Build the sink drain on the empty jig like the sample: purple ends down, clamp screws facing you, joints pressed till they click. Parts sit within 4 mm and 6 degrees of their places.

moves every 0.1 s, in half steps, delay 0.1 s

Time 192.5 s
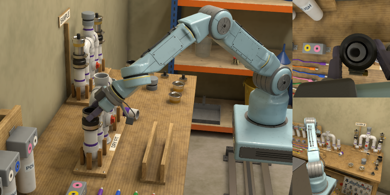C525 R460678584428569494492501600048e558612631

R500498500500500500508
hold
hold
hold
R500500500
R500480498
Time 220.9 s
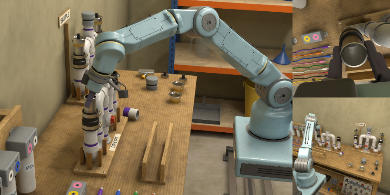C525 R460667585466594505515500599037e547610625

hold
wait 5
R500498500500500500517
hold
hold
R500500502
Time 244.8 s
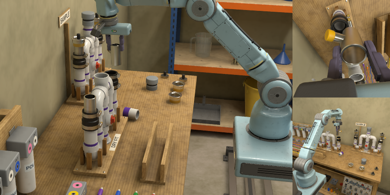C525 R473651669508600505594494467036e549604655

R497500505506536497500
R497500507506536499500
R497498507506536499500
R497498507506536499500
R497502505506536499500
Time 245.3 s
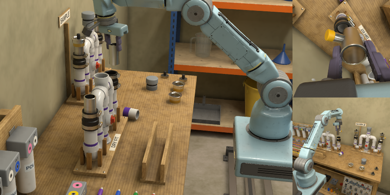C525 R472650671512599507577495436036e546608653

R497504505508538501500
R497506505508536501500
R497508507506530499500
R495514507504524499500
R497522505502512500500
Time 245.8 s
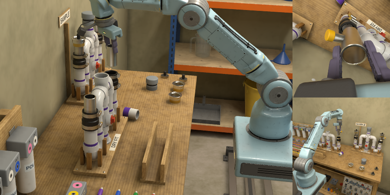C525 R471653673515599509554500416036e543611652

R498526502
R500518502
hold
R500498500
hold
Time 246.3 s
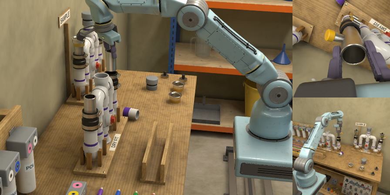C525 R471656673515598509553500415036e543611652

R500500500
R502504500500502502500
R502510498499502504500
R500512498
R500512500
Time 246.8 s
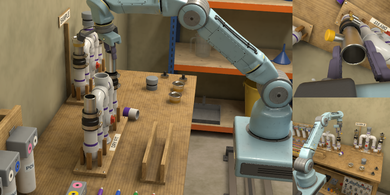C525 R471658673513599508552500415036e544610652

R500514500
R500516498
R500520498
R500522500e501498506
R500520500e501498506
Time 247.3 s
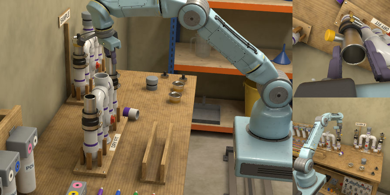C525 R471663672513599508552500415036e544610652

R500520502e500500502
R500520500e500502500
R500518500502500500500e498504498
R498522500
R498530502
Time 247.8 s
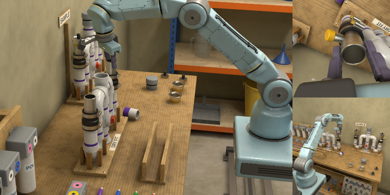C525 R471666673513599509552501415036e544610652

R496532503504500499500
R496536503
R496536503
hold
hold
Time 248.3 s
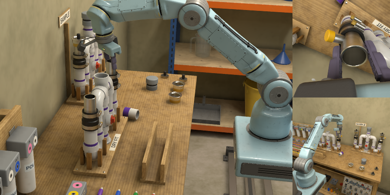C525 R471667673513599509553500415036e543610652

hold
R498520502
R500510500502502500500
R500502500500502500500
R500498500
R500496500
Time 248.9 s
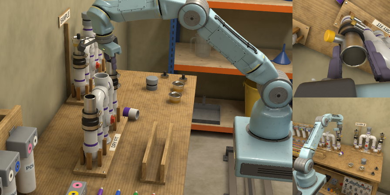C525 R471667673513599509553500415036e544610652

hold
hold
R500498502500502500536
hold
hold
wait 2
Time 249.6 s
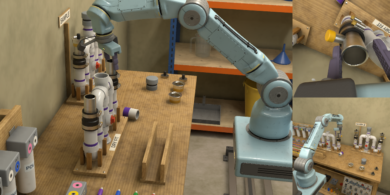C525 R471667673513599509553500415063e544610652

hold
R500500500
R498498500
R494482499500498500500
R491456497500496500500
